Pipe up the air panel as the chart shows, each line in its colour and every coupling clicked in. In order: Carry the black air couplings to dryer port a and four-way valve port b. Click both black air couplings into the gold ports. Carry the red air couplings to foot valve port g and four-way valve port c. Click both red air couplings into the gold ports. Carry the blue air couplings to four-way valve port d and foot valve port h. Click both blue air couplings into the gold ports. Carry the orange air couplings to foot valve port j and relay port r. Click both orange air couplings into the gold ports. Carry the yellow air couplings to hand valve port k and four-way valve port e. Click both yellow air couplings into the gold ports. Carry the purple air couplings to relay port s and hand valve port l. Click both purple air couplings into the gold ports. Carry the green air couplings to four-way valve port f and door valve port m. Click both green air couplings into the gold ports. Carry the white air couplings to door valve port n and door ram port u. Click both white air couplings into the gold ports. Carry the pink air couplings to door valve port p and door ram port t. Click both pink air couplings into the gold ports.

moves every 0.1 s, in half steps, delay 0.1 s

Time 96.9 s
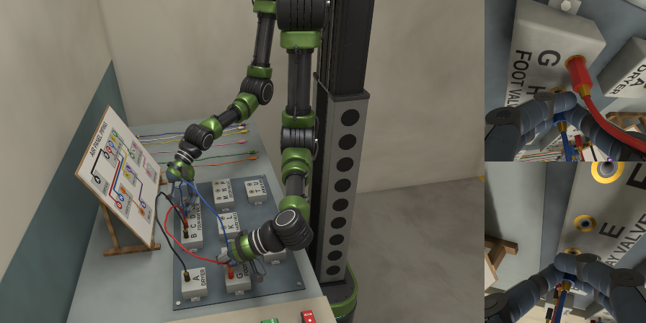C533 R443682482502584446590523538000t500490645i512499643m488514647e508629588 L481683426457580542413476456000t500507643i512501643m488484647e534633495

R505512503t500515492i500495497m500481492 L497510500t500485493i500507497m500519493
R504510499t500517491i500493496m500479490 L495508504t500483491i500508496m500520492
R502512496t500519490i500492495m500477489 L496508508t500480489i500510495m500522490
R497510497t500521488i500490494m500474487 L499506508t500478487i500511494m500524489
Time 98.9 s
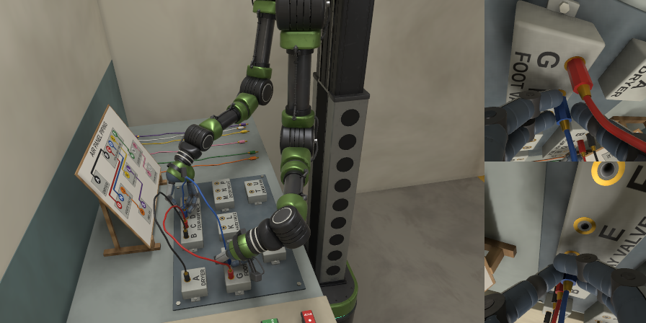C533 R443682482502585448589522540002t500489644i512499642m488518647e508629588 L481683426461583539411477460013t500516645i512487646m488484647e534633495

R507484499504498502500t500495501i500514503m500501499 Lt500504501
R504492502t500496501i500513503m500498499 Lt500499500
Rt500497501i500508502m500498500
Ri500505502 Lt500497499
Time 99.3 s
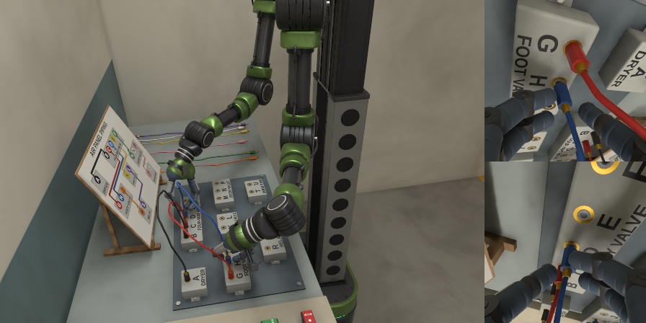C533 R443680481501587450588522541014t500484645i512512645m488519646e508629587 L481680428465587535410478464021t500521646i512484646m488483646e535633499

hold
Lt500499500
Rt500499500
hold
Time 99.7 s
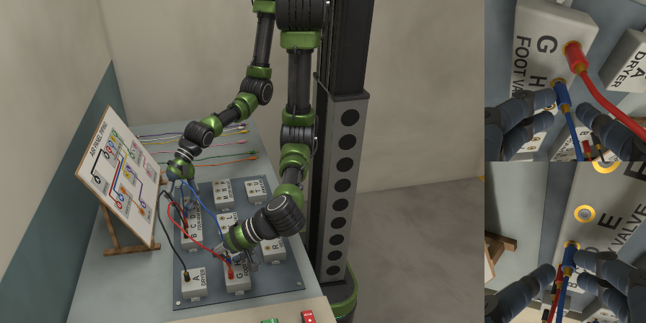C533 R443680481502587450588522541017t500483645i512516647m488517647e507629587 L481680427465587535410478464018t500518645i512483646m488483646e535633499

R501500502
hold
hold
hold
R501498502t500502500i500498500m500498500 L497498500t500497500i500502500m500502500
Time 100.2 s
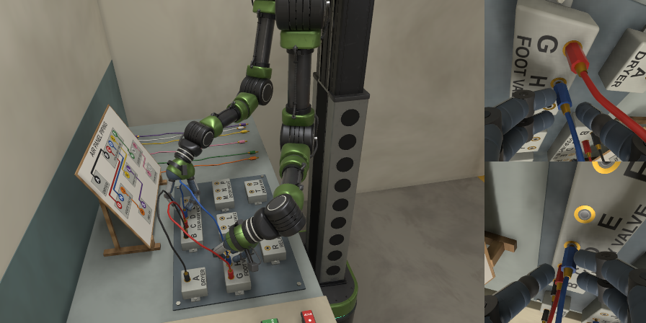C533 R443680481502587450588522541018t500482645i512516647m488517647e507629587 L481680427465587535410478464018t500518646i512483646m488483646e535633499

R500498503t500504500i500495500m500495500 L494498499t500495500i500505500m500505500
Rt500504500 Lt500495500
Rt500504500i500495500m500495500 Lt500495500i500505500m500505500
R501498502t500504500i500495500m500495500 Lt500495500i500505500m500505500
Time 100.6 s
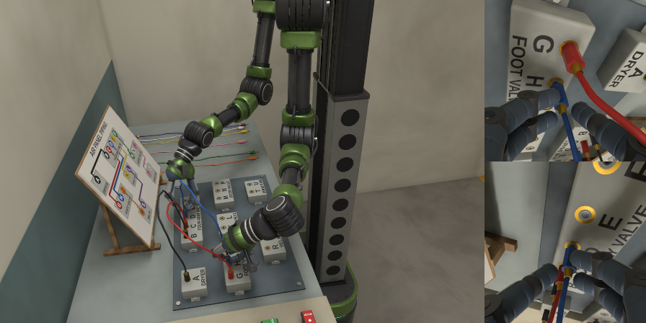C533 R443680481502587450588522541012t500485645i512513647m488514647e507629587 L480680427465587535410478464011t500514646i512487647m488486647e535633498

R501498502t500504500i500495500m500495500 Lt500495500i500499500m500505500
R497502500t500505500i500495500m500495500 L500502500t500495500i500499500m500505500
R494506499t500505500i500495500m500494500 L499506498t500499500m500505500
R490512501t500502500m500499500 L497512497t500498499i500502499m500501499
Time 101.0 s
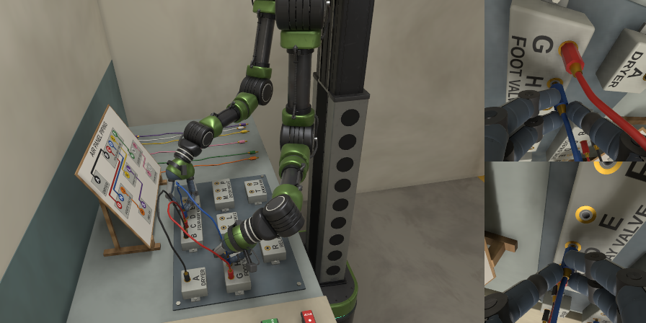C533 R443680481502587450588522541001t500490646i512508647m488509647e507629587 L480680427465587535410478464003t500509646i512487647m488491647e535633498

R491518502t500512494i500490495m500489495 L496516495t500486493i500512495m500510495
R491522502t500524486i500480490m500479490 L496520495t500475485i500521490m500518490
R493526501t500532478i500475485m500472484 L496524495t500468479i500527487m500524487
R494530502t500530480i500481489m500472485 L495526497
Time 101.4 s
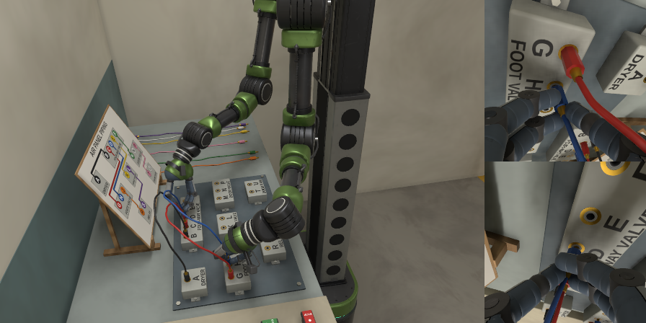C533 R442680481502586449588523541000t500492644i512498643m488510647e506628586 L480681427464586536410478464000t500507644i512487647m488493645e535633497

R493534504m500472485 L492528496i500528486
R494534505t500525484i500484490 L492532496
R494536505 L492534496
R494536502m500476487 L489534499
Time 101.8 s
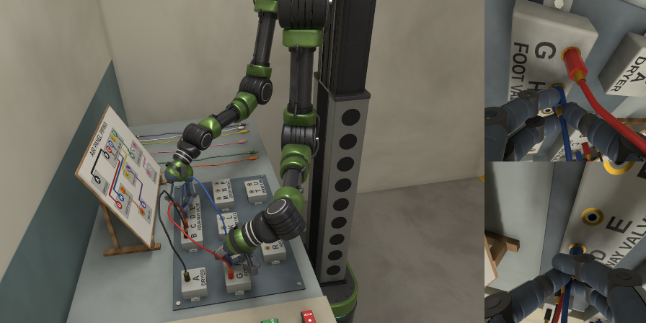C533 R442681480502585448588523541000t500496642i512497643m488506645e506628585 L481681427465586536409478464000t500506643i512487647m488494645e534633496

hold
R493534504 L486534496
R494530508 L488534495
R496528511 L492532494
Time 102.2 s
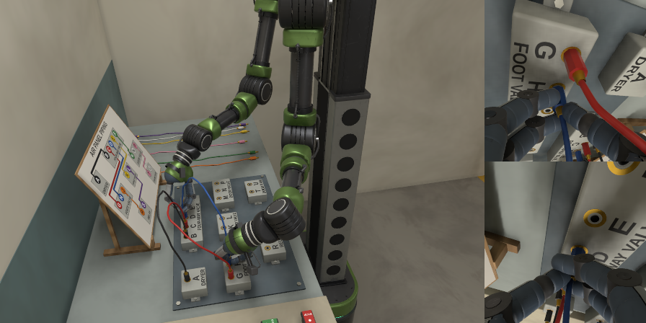C533 R442682480501585448588524541000t500497642i512497642m488503644e505628585 L481681427465586537409479464000t500506643i512487647m488494645e534633496

R497528513 L495532494
R501528510 L495532497
R501528507 L494532499
R499528508 L492532499
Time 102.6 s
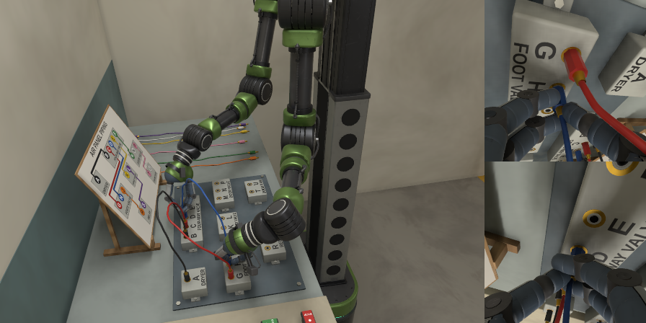C533 R442682480501585448588524541000t500497642i512497642m488503644e505628585 L481681427465586537409479464000t500506643i512487647m488494645e534633495

R496528508 L490532498
hold
L489532496
hold
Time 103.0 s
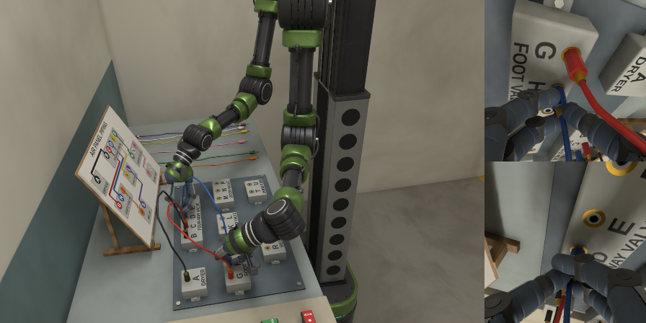C533 R442682480501585448588524541000t500497642i512497642m488503644e506628585 L481681427465586537409479464000t500506643i512487647m488494645e534633496

hold
hold
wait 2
R503512503 L493516504
R507496499 L493500511
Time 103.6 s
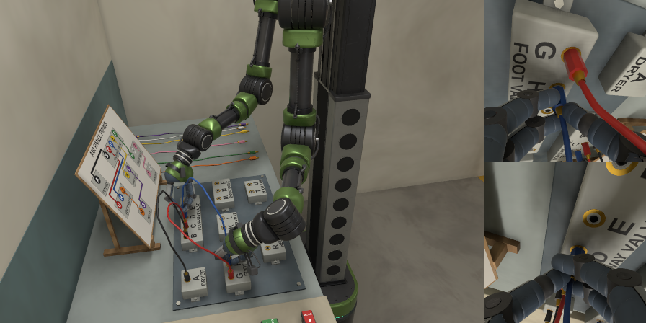C533 R442682480501585448588524541000t500497642i512497642m488503644e506628585 L481681427465586537409479464000t500506643i512487647m488494645e534633496

R509492495 L490496516
R508492491 L489494517
R506492492 L489496517
R505494496t500521487i500487492m500481490 Lt500476484
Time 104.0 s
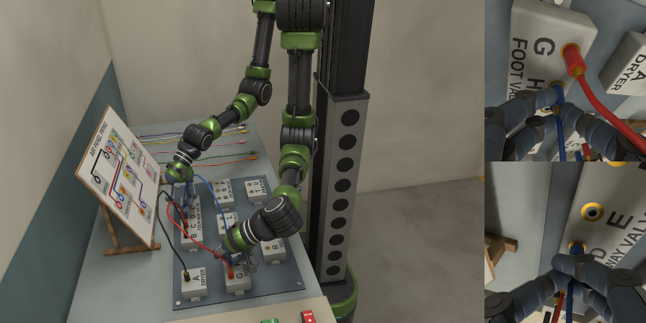C533 R442681479501587451588522541000t500499641i512497642m488500643e506629585 L480681427466587535409479464000t500502642i512484647m488494646e535633498

R503500500t500522485i500485491m500483490 L493504511
R501506502 L495510504
R503512503 L497516503
R501518504 L496522501
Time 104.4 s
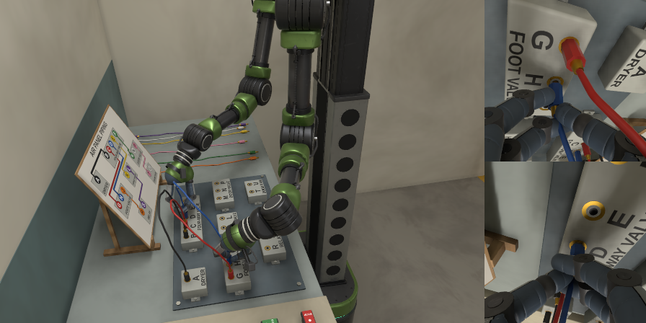C533 R442681479501587450588522541000t500499641i512497642m488500643e506628585 L479680428466587535409479464000t500500641i512482648m488501643e535633499

R499522506 L496526501
R499526506 L496530501m500514492
R500528503 L494530502
L492530506
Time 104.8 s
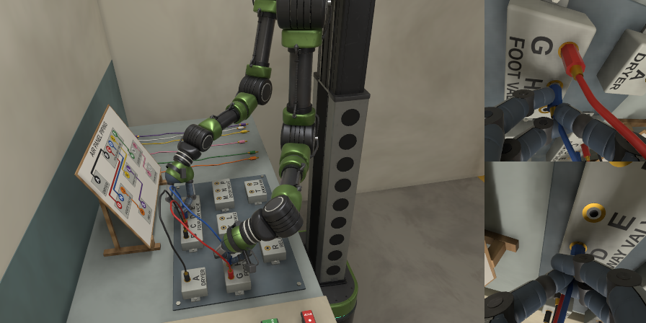C533 R442682479501586449588523541000t500499641i512497642m488499643e506628585 L480681427465587535409478464000t500499640i512482648m488502641e535633498

L494528505
R501522504
L495528504
hold
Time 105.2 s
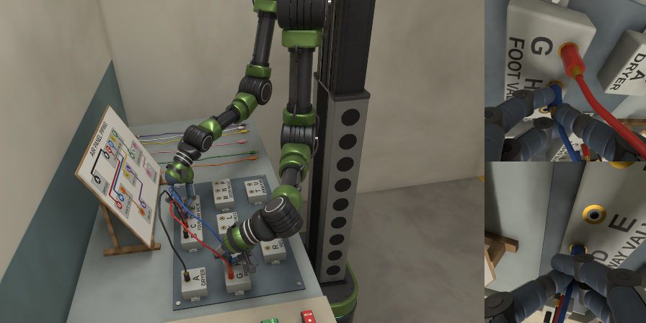C533 R442682479501586449588523541000t500499641i512496642m488499642e506628584 L480681427465587535409478464000t500499640i512482648m488502641e535633497

hold
R502506506 L497514505
R505494506 L499500506
R507490502 L496496511
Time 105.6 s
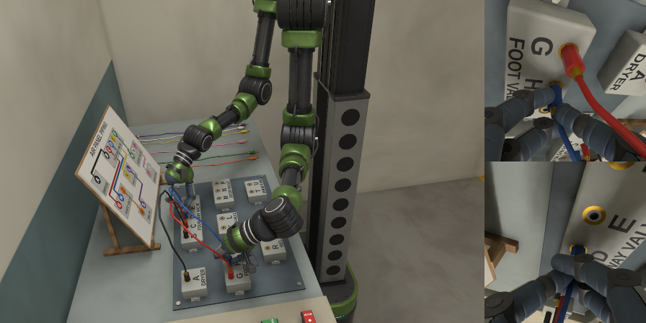C533 R442682479501586449588523541000t500499641i512497642m488499643e506628584 L480681427465587535409478464000t500499640i512482648m488502641e535633497

R507488496 L493494516
L493494519
R507490496 L493496519
R504496499 L495502512
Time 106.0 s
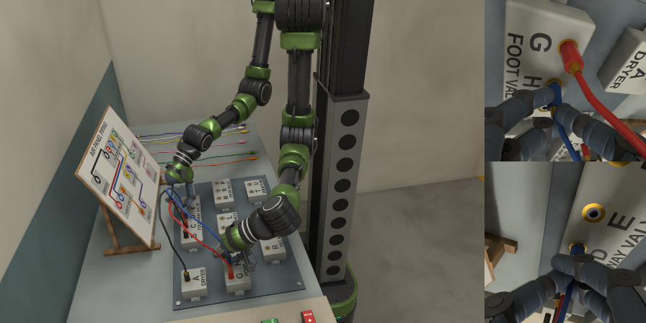C533 R442682479501587451588522542000t500499641i512497642m488499643e506629585 L479681428466587535409479464000t500499640i512481649m488502642e535633499

R503502500 L495508509
R503508503 L495514507
R503512503 L495520507
R501518504 L495526504
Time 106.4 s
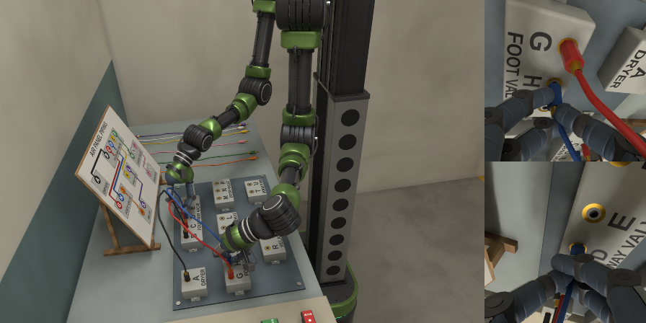C533 R442682479501587450588523542000t500499641i512497642m488499643e506628585 L479681428466587535409479464000t500499640i512481649m488502642e535633499

R501522504 L495528504
R500524503 L494530505
L492530506
hold
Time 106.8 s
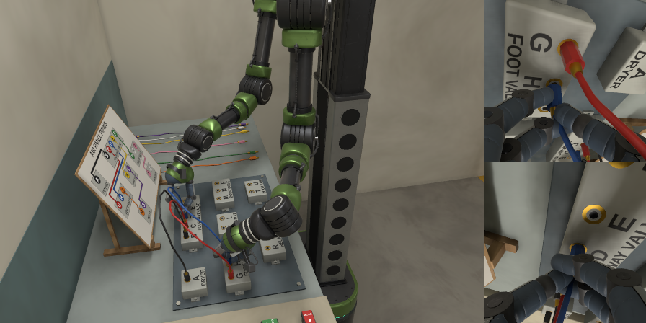C533 R442682479501586449588523541000t500499641i512496642m488498642e506628584 L479681428465587535409478464000t500499640i512481649m488502641e535633498

R501522504 L494530505
L494528505
hold
L494528505
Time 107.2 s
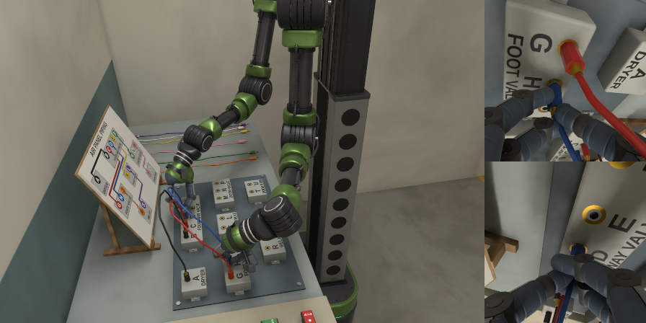C533 R442682479501586449588523541000t500499641i512496642m488498642e506628584 L479681428465587535409478464000t500500640i512481649m488502641e535633498

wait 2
R501510502t500519488i500488493m500487493 L498512504t500483489i500531486m500510495
R501500502t500506496i500500499m500499499 L500498503t500496497i500520492m500499500
R501496502t500490503i500515503m500513503 L501496504t500512504i500507497m500486505
Rt500483504i500520504m500518504 L501494504t500518505i500502498m500481505
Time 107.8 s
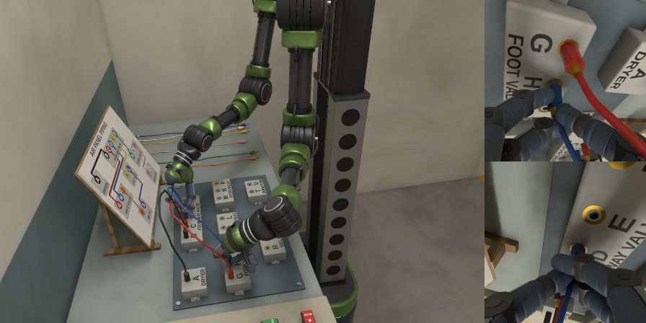C533 R442682479501586450588523541000t500498641i512497642m488499643e506628585 L479681428465587535409479464000t500500640i512482649m488503641e535633498

Rt500481504m500520504 Lt500520506m500477506
R506498508t500488503m500518503 L504494505t500519505i500503498m500474506
R512494514i500517505m500513502 L510496502t500506501m500477505
R517488517i500519506m500508501 L514494498i500505498
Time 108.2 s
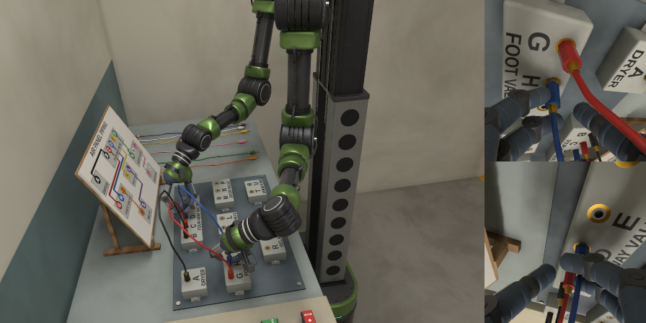C533 R441681479501587450588522541009t500483645i512504642m488515646e506628585 L479680428465587535409478464014t500516645i512478648m488492644e535633499

R514488514t500501500i500518505m500501500 L514494498i500504498m500501500
Rm500495499 Lt500498500i500501500m500507499
Ri500499500m500494499 Li500499501m500508499
Ri500494499m500495500
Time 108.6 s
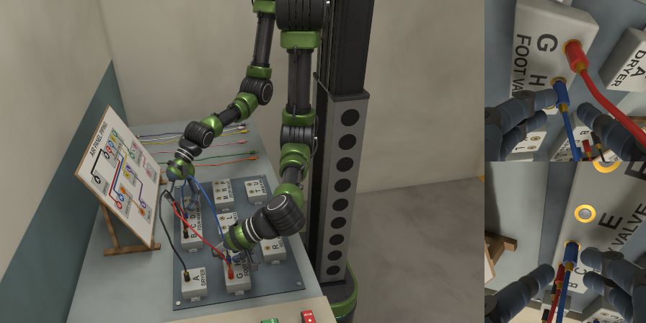C533 R443680481501587450588522541024t500482645i512522648m488523647e507629587 L481680428465587535410478464022t500519645i512485645m488476648e535633499

Rm500497500
Ri500496499
hold
hold
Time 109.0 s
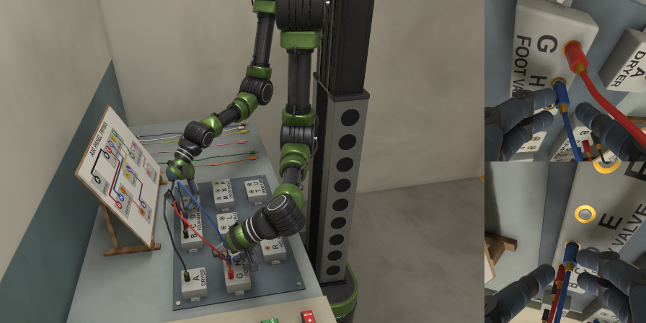C533 R443680481502587450588522541019t500482645i512518647m488517647e507629587 L481680427465587535410478464018t500518645i512483647m488482647e535633499

hold
hold
hold
hold
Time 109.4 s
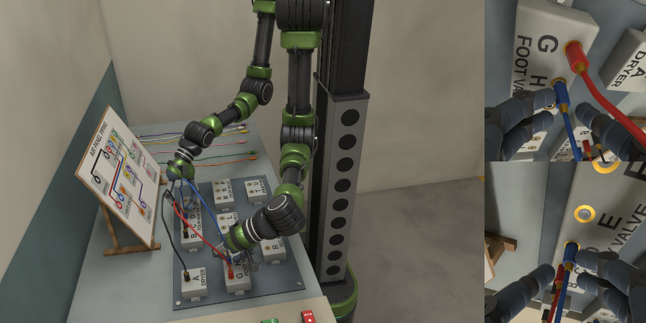C533 R443680481502587450588522541018t500482645i512518647m488517647e507629587 L481680427465587535410478464018t500518645i512483647m488482647e535633499

R499498506t500504500i500495500m500495500 L498500501t500495500i500505500m500505500
R498498510 L496500501
Rt500504500i500495500m500495500 Lt500495500i500505500m500505500
Rt500504500i500494500m500495500 L498498501t500495500i500505500m500505500
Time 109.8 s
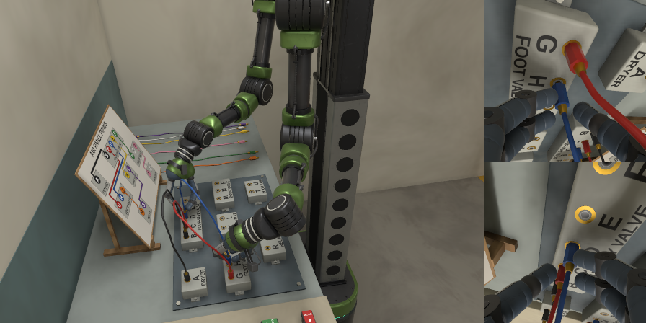C533 R443680481502587450588522541013t500485645i512515647m488514647e507629587 L481680427465587535410478464012t500515646i512486647m488485647e535633499

R501500504t500504500i500495500m500495500 Lt500495500i500505500m500505500
Rt500504500i500494500m500495500 Lt500495500i500501500m500505500
R497504500t500504500i500494500m500494500 L500502500t500495500m500506500
R495508497t500504501i500494500m500494500 L497506497t500499500i500499499m500506500
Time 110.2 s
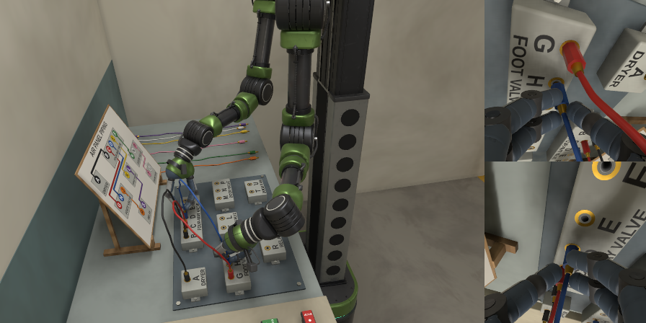C533 R443680482502587450588522541003t500489645i512509647m488510647e508629588 L480680427465587535410478464003t500510646i512489647m488490647e535633498

R492512494t500504500i500494499m500494499 L496512495t500488494i500511495m500510495
R492516494t500505500i500494499m500498499 L495518494t500477486i500521491m500520490
R492522494t500506500i500496500m500498499 L495522494t500468478i500528486m500526484
R491526495 L493526495
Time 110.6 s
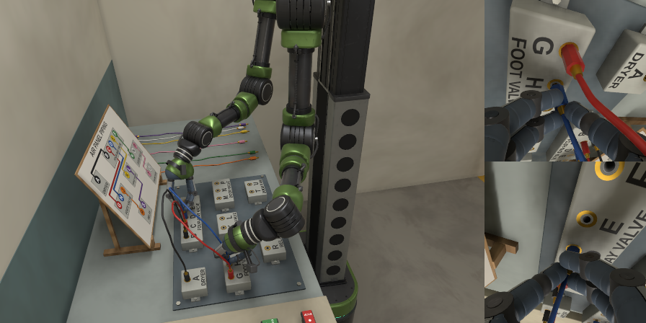C533 R442680482502586450588522542000t500493646i512503647m488508647e507629587 L480680427464586535410478464000t500507645i512490646m488492647e535633497

R491528495t500506497i500495497m500493498 L491528495t500472481
R492532496t500507496i500493497m500491498 L495530494t500476484i500517491
R493536498t500507496i500492496m500489498 L496530493
R492538496t500508496m500489498 L496532493
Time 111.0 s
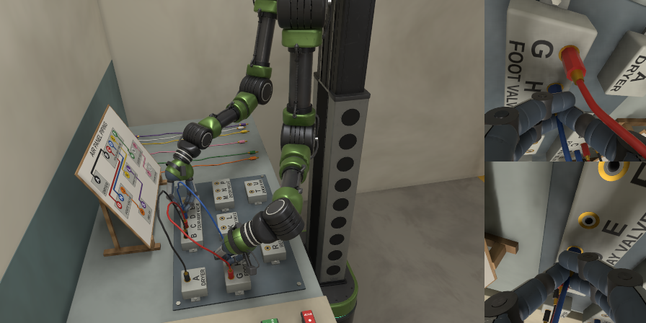C533 R442681481502586449588523541000t500495646i512502647m488510646e506628586 L480682427464586536410478464000t500502642i512500643m488490647e534633496

R491538495t500509495i500492496m500489498 L493532495
R491538492t500510495i500492496m500488498
R488536495t500511495i500491496m500488498 L492532494
R487536497t500512495m500487498 L492532491
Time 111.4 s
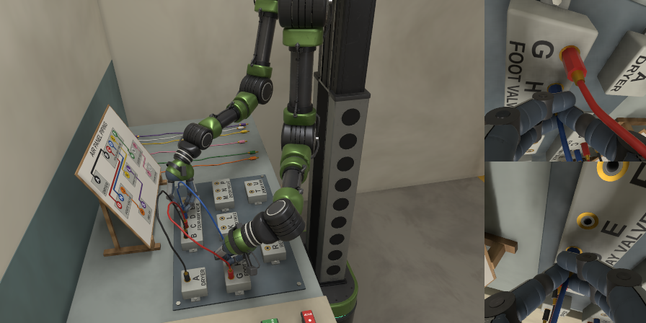C533 R442681481502585448588523541000t500495645i512501647m488509645e506628586 L480682427464586537410478463000t500502642i512500643m488491647e534633495

R489534499t500513494i500491495m500487497 L497530490
R491534502 L501530492
R494534499t500514493i500490495m500485496 L501530494
R495534497t500515492i500489495 L499530496
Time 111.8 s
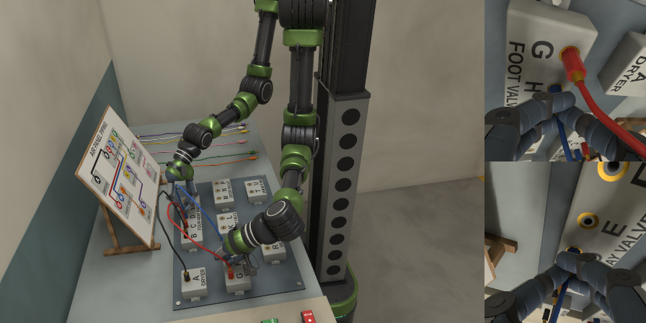C533 R442681481502585448588523541000t500495645i512501646m488509645e506628586 L480682427464585537410478463000t500502642i512500643m488491647e534633495

hold
R492534496t500517491i500488494m500483495 L495530494
hold
R489534496t500518490i500487493m500482495
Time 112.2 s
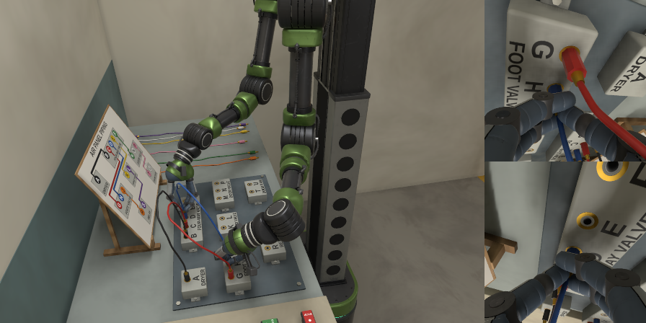C533 R442681481502585448588523541000t500495645i512500646m488509645e506628586 L480682427464586537410478463000t500502642i512500643m488491647e534633495

hold
Rt500519489i500486492m500481494
hold
Rt500521488i500485491m500480493
R494524499t500517490i500488493m500482494 L497520497t500479487i500513492m500524488
R501504502t500505496i500501498m500493498 L503502503t500494496i500501498m500511494
R504494502t500490500i500515501m500506501 L505492506t500511502i500486502m500496499
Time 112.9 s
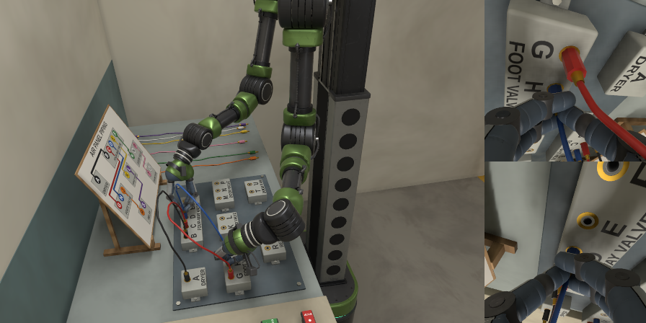C533 R442681481503585448588523541000t500495645i512499646m488509645e506628586 L480682427464586537410478463000t500502642i512500643m488491647e534633495

R507492502t500485501i500519501m500511501 Lt500518504i500482503m500490500
R506488508t500484501m500512502 L510488502t500519504m500489500
R508484519t500490501m500511502 L516482497t500512503i500484504m500491500
R506476539t500497500m500504501 L528472490t500504500i500489502m500496500
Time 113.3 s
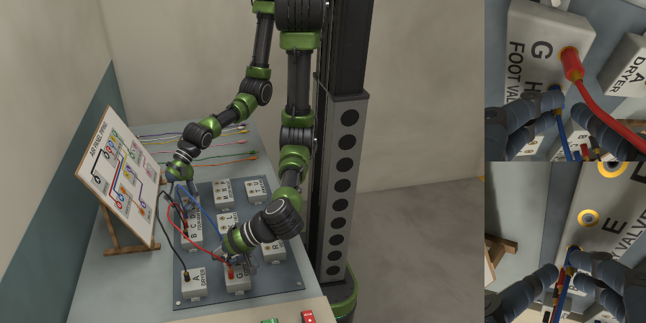C533 R442681481502587450588522542016t500483645i512515646m488516646e507629587 L480681427465586536410478463014t500517645i512488645m488483646e535633498

R502468558i500502500 L540460479i500497501m500499500
R500468581503504497500m500499500 L545450486497502500500t500499500m500501500
R501476604512512490500 L546442508493506498500i500502500
R504486620520518486500m500499500 L538438536489510496500m500501500
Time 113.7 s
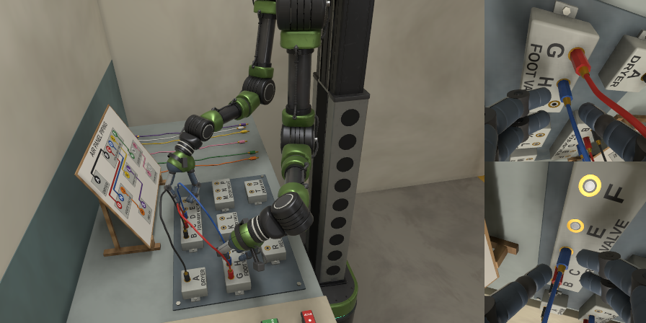C533 R443676489501587450588522541023t500479645i512519647m488520647e510631593 L485676425464587535410478464024t500521645i512479647m488479646e535633497

R503494631524522482500 L527440558488512495500
R505500637526524481500 L515444568491514495500
R506504638527526480500 L502450571491514495500
R506504635527528480500 L490456569492516494500
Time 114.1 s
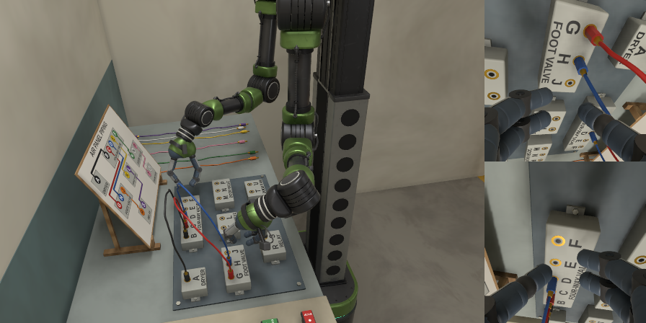C533 R443675509504592460594510533023t500479645i512519647m488520647e515632601 L490666431468589532407478470023t500520646i512480647m488480646e536633503

R505504634527528480500 L480462569491516495500
R505504634527528480500 L471466568492518496500
R506506635529528478500 L466470568492518496500
R506506635530528480500 L460474570492518496500
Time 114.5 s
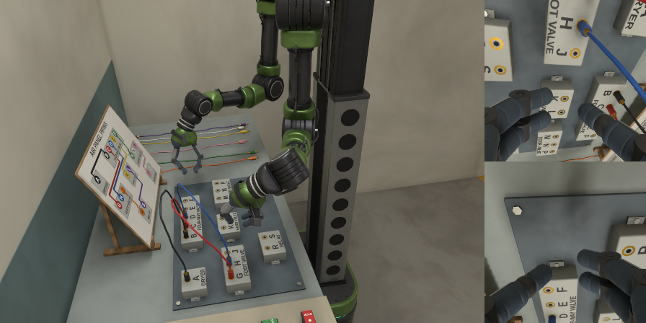C533 R444675527509595471598497521023t500479645i512519647m488520647e520633606 L488660441473592530405479478023t500520646i512480647m488480646e538632511

R506506635532528479500 L455478571492520496500
R504506632530528477500 L451482572493520498500
R501506632532528476500 L450484571493520498500
R500508622530526477500 L453488568493520498500
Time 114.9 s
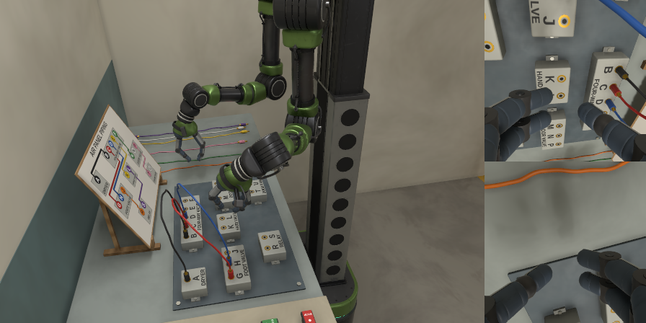C533 R445677549517597484599484504023t500479645i512519647m488520647e522633609 L482656451479594528402481489023t500520646i512480647m488480646e542632515

R499508605526522481500 L459492560493518498500
R499506577520516486500 L472494544
R500504544 L485496528497506500500
R501500520506504495500
